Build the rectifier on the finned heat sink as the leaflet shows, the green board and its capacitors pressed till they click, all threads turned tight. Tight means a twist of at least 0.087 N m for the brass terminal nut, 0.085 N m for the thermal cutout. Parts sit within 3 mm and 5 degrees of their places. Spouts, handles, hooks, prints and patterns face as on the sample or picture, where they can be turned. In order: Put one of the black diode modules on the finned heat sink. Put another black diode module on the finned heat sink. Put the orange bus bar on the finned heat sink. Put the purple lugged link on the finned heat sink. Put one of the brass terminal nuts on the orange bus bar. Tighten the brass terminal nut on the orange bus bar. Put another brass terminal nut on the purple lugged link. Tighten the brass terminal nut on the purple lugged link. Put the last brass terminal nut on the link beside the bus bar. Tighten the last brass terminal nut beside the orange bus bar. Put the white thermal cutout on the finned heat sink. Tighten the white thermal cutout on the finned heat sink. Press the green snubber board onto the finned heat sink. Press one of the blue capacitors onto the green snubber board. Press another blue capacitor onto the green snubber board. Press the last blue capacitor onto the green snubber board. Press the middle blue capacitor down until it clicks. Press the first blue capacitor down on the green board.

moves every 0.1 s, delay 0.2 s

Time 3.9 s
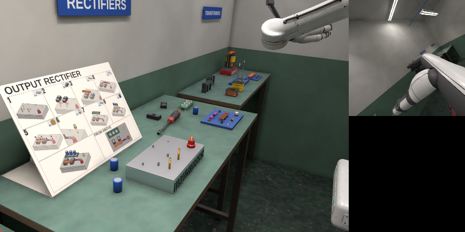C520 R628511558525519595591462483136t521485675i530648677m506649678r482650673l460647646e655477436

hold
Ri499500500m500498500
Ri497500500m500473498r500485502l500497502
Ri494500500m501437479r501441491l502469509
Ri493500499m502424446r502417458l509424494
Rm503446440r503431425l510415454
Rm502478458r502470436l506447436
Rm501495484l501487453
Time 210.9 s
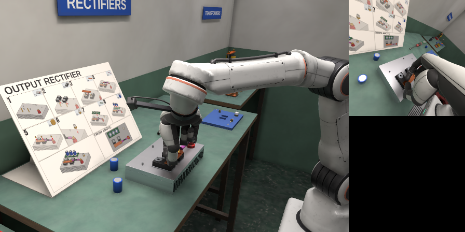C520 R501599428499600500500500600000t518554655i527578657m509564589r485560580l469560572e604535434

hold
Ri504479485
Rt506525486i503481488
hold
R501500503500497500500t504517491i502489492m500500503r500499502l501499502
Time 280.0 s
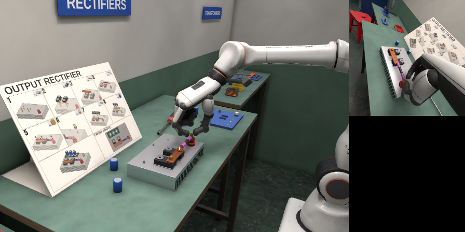C520 R519597468501600500404500473000t524553655i525586657m508561605r486557594l470556585e645530443

R501500501501520501500t501506497i501494497m500500495r500500496l501501496
R501499500501521500500t501506498i501496499m500500495r500500496l501501496
R500499500500520500500m500500496r500500496
R500499500500519500500m500500496r500501496l500501497
R501500500501519500500t501507497i500495498m500500496r500501496l500501497
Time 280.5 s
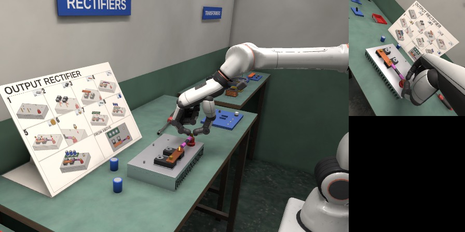C520 R519597468501600499400501508000t524555654i526581655m509561597r486557587l470557578e652531442

R500500500501520500500m500500496r500501496l500501497
R500500500501520500500m500501496r499501496l500501497
R501500500501522500500t502507497
R501501501500524500500m500502498r499502498l500501498
R500500501500527500500
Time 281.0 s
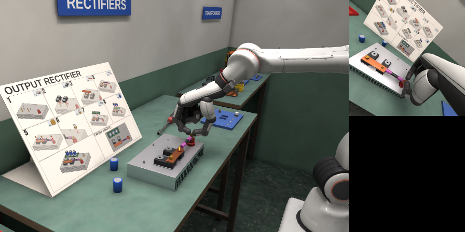C520 R520597468500600500410500544000t524555654i526581656m509562591r486558581l469558574e654531444

R500501500500530499500
R500501500500531499500r500502499
R500500500500530499500t501505498i501496498
R500500500501524499500t500502499i500499499r500500499
R500501500500516499500t500499500i500501500r500499500
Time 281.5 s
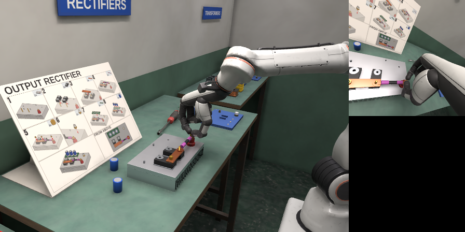C520 R520597468499600499445500584000t524555654i526580656m509564589r486560580l469559572e648530448

R500501500500503499500i500502500
R500500501500490498500t501497500i500503500
R501500501500479499500
R501500501500472500500t500497500i500501500m500500501r500500501l500500501
R501499501500468500500t500496500m500499502r500499502l500499502
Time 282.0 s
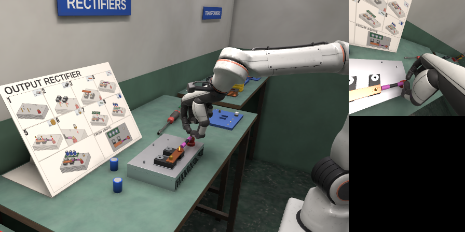C520 R520598468500600500453500588000t524553654i526583655m509564589r486560580l469559572e642529448

R501499501500469500500t500497501m500499504r500499502
R501499501500471501500i500500501m500499508r500498506l500500504
R501500501499475501500m500499510r500499505l501500505
R500499501499477501500m500500508l501499505
R500499501500479501500m500499505r500500503l500500504
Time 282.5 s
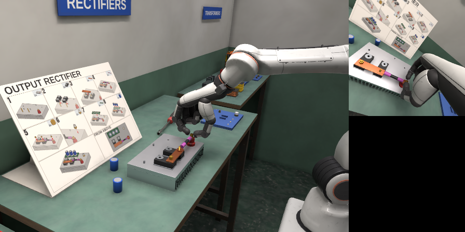C520 R520598468501600500413501550002t524549655i526584656m509562596r486558585l468558576e653531446

R501499501500479501500m499500503r500500503l501497505
R501499500499480501500i499500500m499500503r500500503l501498504
R500499500499480500500r500500503l501498503
R500499501499480500500t500498500i499502500r500500503
R500500501499480500500r500500503
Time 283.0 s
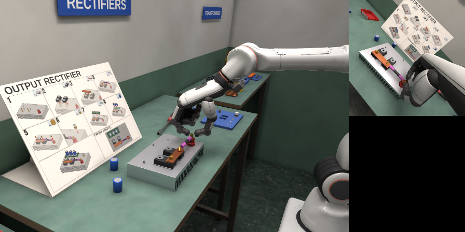C520 R519597468500600500401500513002t524549655i525584657m509561604r486558590l469556583e653531442

R500499500499480501500i500501500
R500500500499481500500
R500499501499483500500
R500500501500486500500
R500500500500490500500
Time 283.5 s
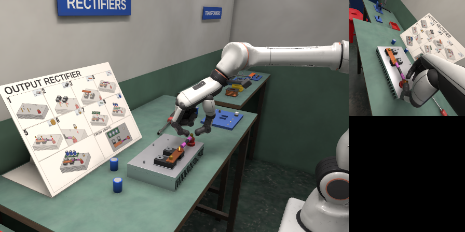C520 R519597468500600500403500477005t524548655i525586657m508562605r486557593l470555584e647530442

hold
hold
hold
hold
hold
R502499500i500499499
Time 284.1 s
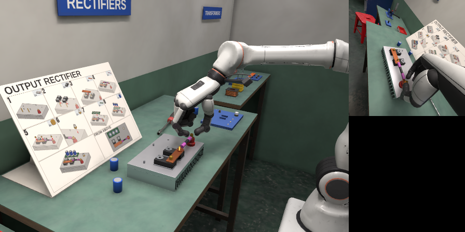C520 R519597468500600500406500465005t524548655i525586657m508562605r486557593l470555584e643529443

hold
R502500501
Ri500498499
hold
hold
R501499500500499500500t500505500i500499500
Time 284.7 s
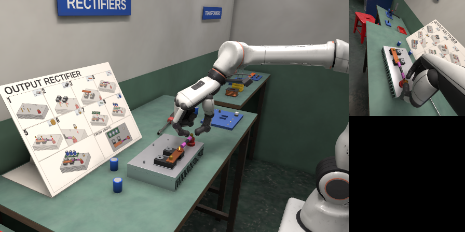C520 R519597468500600500406500466005t524547655i525587657m508562605r486557593l470555584e644530443

R501499500500498500500i501500500
R501500500500499500500
R501500500500501500500t500503500
R501500500500504500500
R501499500500508500500t500503500i499499500
R501499500500512500500t500503500
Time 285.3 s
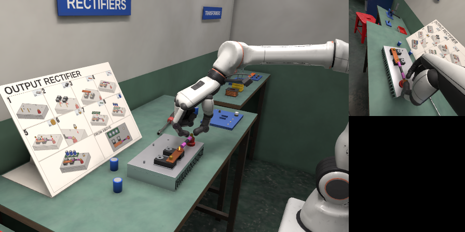C520 R519597468500600500406500466000t524553655i526587657m508562605r486557593l470555584e643529443

R501499500500516501500t500503500
R501499500500519501500t500499499i500498499
R501500500500520500500t501501498i501496498m500500499r500500499l501501499
R500500501501520500500t501501498m500500496r500500496l501501497
R501500501501519500500t500503499i500496499m501500495l501501496
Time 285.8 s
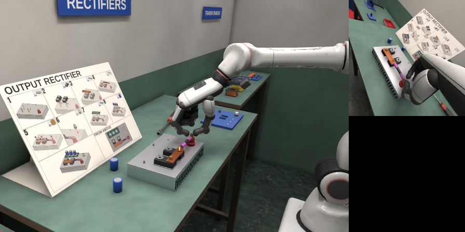C520 R520597468500600499400500493000t524555655i525586657m508562605r486557593l470555584e649530442

R501499500501519501500t500502499m501500495r500500496l500500496
R500499500501520501500m500500496r500501496l500501497
R500499500500520500500t500502500m500501497
R500500500500520500500t500503499i500499499l500501498
R500500500501522500500t501504499i501498499m500501498r499501498
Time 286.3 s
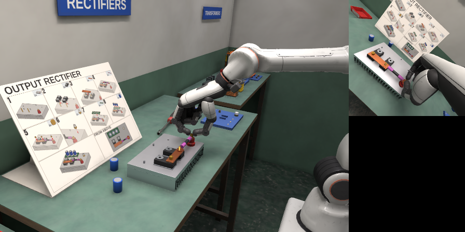C520 R520598468500600500405500530000t524555653i526582655m509562598r486558587l470557579e655531443

R500500500501524499500t501505498i500497499m500500497r499501497l500501498
R500500500500527499500m500500497l500501498
R500500500500529500500t502506497i501496498m500500497r500501497l501501497
R500500500500531499500t502507497i501495498m500501497r500501497
R500501501500529499500m500501497r500501497l500501498
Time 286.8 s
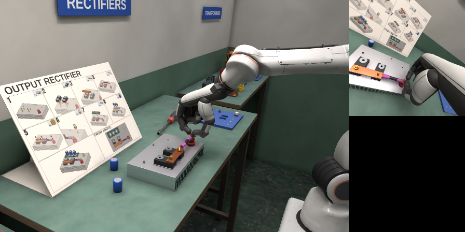C520 R520598468499600499428500569000t524556654i526582655m509563594r486559584l469558576e653531446

R499500501501524499500m500501497r500502498l500500498
R499501501501518499500r500501498
R499501501500510498500l500500499
hold
R500501501
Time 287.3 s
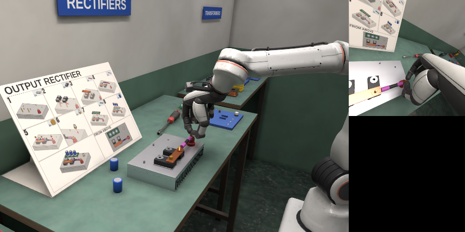C520 R520597468499600500464499593000t523555654i526581655m509564589r486561580l469559573e642529448

Rr499501499
Rt502506498i500497499
Rt501502499i500499499r501500500
Rt500499500i500501500r501499500
Rt500498500i500502500
Rt500498500i500503500
Rt500498500i500502500
Rt500498500i500499500
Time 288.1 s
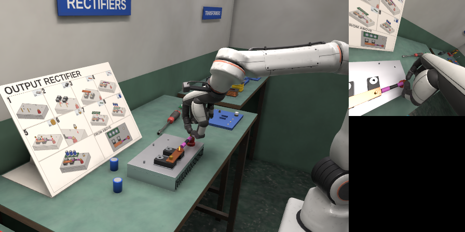C520 R520598468500600500465500594000t523554654i526582655m509564589r486560579l468559572e640529448

Ri500499500
R501499500500499500500t501497500m500499503r500499502l500499502
R500500500500494500500i500501501m500499508r499498506l501498505
R500501500500488500500m500499508r499499504l501499504
R501501500500480500500m500499508r500499503
R501499500500472501500m500499505r500500503l500500502
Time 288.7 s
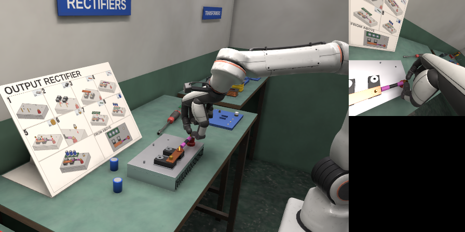C520 R520598468501600500459500591001t523550654i526583656m509563595r486559584l469558576e640529448

R501499501499469501500t501500500m500499504
R501499501499469501500m499500503r500500503l500500502
R501499501500471501500i499501500m499500503r500500503l501500502
R501498501500475501500m500501503r500500503l501500502
R501498501500477501500r500500503l500500502
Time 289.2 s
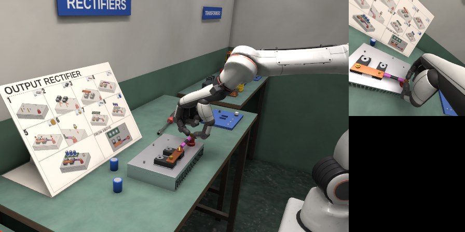C520 R520598467501600500419501559001t524550654i526583656m509561603r486558588l469558579e652531446

R500499501499479501500r500500503l500500502
R500500501499480501500r500500503l500500502
R500499501499480501500r500499502
R501499501500480501500r500499502l501499501
R501500501500481500500t500498500i500501500r500499501l501499501
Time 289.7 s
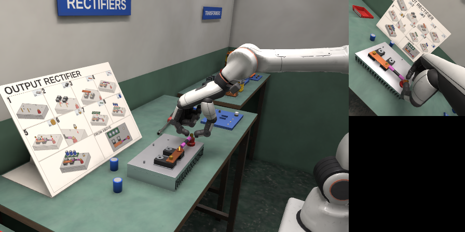C520 R519598468501600500402501521002t524550654i525585656m509562605r486558593l469557582e654531443

R500500500499481500500
R500499500499480500500l500499501
R500499500499481500500
R500500500499483500500l501499501
R500500501499486500500
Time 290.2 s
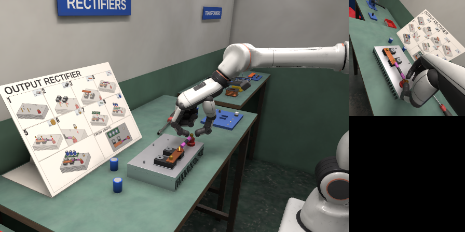C520 R519598468500600501401500484005t524548654i525586657m509562605r486557594l469556584e649530442

R501500500499490500500
hold
R501500499500499499500
Ri500499500
R501500499500500500500
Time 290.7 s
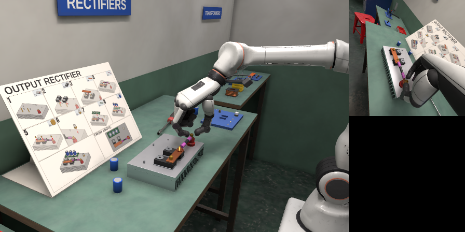C520 R519598468500600500406500466005t524547654i525586657m509562605r486557594l470555584e644530443

hold
hold
R501499499500499500500t500505500
hold
R501499499
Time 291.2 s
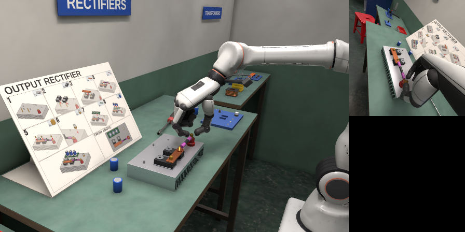C520 R519598468500600500406500466005t524548654i525586657m509562605r486557594l470555584e643530443

R502499499500502500500t500503501
R501499499500505500500
R501499499500508500500t500503500
R501500500500512500500t500499499i500498499r500500499
R501500500500515500500t501501498i501496498m500499497r500501497l500501498
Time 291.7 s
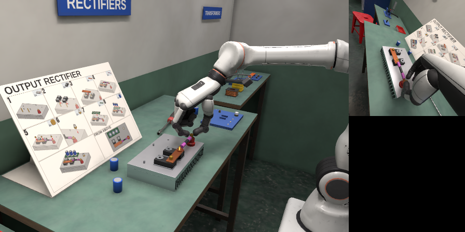C520 R519597468500600500405500469000t524553655i525586657m509562605r486557594l470555584e644530443

R501499500500518500500m500499495r500500496l500500497
R501499500501520500500t501502499i501497499r500500496l500500496
R501499500501520501500t500503499i500497499m500500495r500500496l501501496
R501499500501519501500t500503499m500500495r500500496l501501496
R501499500500519500500t500504498i500497499r500501496l501501497
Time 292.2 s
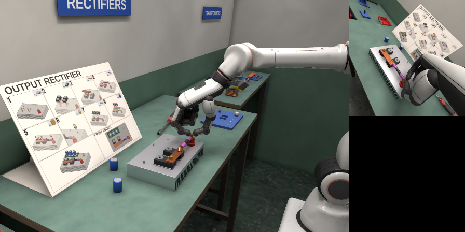C520 R519598468501600500400501500000t525554654i526581655m509561600r486557590l470556581e650531442

R501500500500519500500t501505498i501496498m500500496r500501496l500501497
R501500501501519500500t501505498i501495498m500501496r499501496l500501497
R501500500501519500500m500501496r499501496l500501497
R500500500500521500500t501505498i501494498m500501497
R501500500500523500500m500501497r500502498l500501498
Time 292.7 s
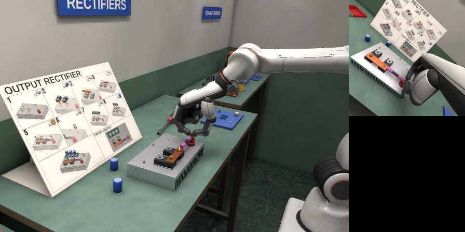C520 R520598468500600500407500536000t524555654i526581655m509562593r486558583l470558575e655531443

R501500500501525500500t501506498m500501498r500502498
R501500500500528499500
R501500500500530499500r499502498
R500501500500529499500t501504498i501496498r500501499
R500501500500523500500t500501499i500499499
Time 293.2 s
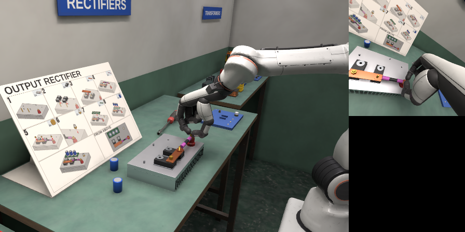C520 R520598468500600499433500575000t525555654i526581656m509564589r486560580l469559573e651531447

R501500500500515499500t500499500i500501500r500499501
R501500500500502499500t500499500
R500500500500489499500t500497500i500503500
R501500501500479499500i500502500
R501500501500472500500i500501500
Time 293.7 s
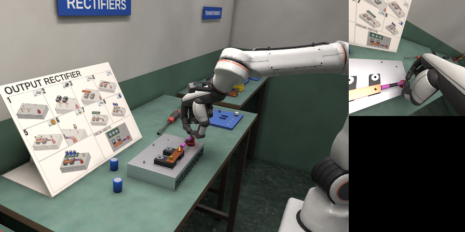C520 R520598467500600500454500589000t524555654i526582656m509564589r486560580l469559573e643529448

R501500501500469500500t500497500m500499503r500499502l500499502
R501499501499470500500t500497501i499500501m500499508r500496504l500499504
R500499501499472501500m500498510r500498509l500498504
R500499501499474501500m499499510l502496505
R500498501500477502500m499500507r500500505l502497505
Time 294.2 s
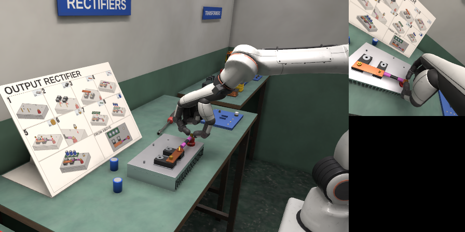C520 R520598468502600500416502555001t524550654i526583656m509562595r486557584l469558576e652531446

R500499501500478502500m500500503r500500503
R500499501499479501500m500501503r500500503l500500503
R500499501499480500500r500500503
R500499500499480501500l500500502
R500499500499480501500l500501502
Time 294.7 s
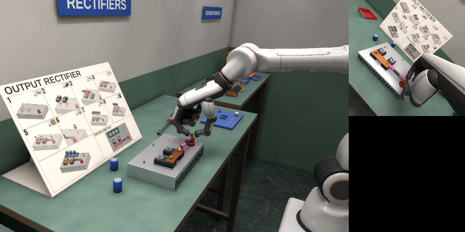C520 R519598468501600500401501516002t524549655i525584657m509562604r486557592l470554582e653531443

R500499501500479500500
R500499501500478500500t500498500i500502500
R500500500499476500500
R500499500499476500500
R500500500499477500500
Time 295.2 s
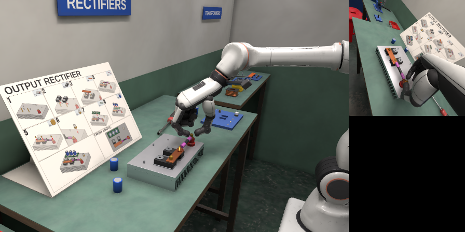C520 R519597468500600501403500476003t524549655i525585657m509562605r486557594l469555584e647530442

R501500499499479499500
R501500498499483499500
R502501497499488499500
R502501497499493499500i500499499
hold
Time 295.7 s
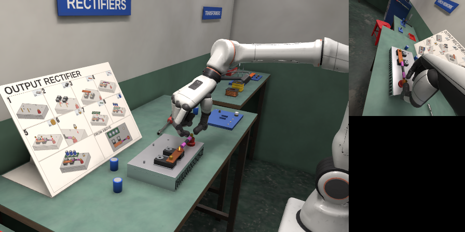C520 R518597469500600501418500442005t524548655i525587657m509562605r486557594l469555584e637529446

Ri500498499
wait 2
R503500496500499500500t500505500i500495500
R503500497
Ri501495500
R503501497500501499500t500503500i501493499
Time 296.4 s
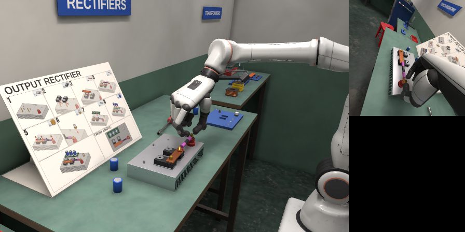C520 R518597469500600500421500439004t524548655i525586657m509562605r486557594l470555584e634529447

R504502497500505499500t500503500
R504502498500509500500t500503500i501493499
R504502498500514500500t500498499i501493498
R504502498500519500500t501498499i501493498
R503503498501523500500i501493499
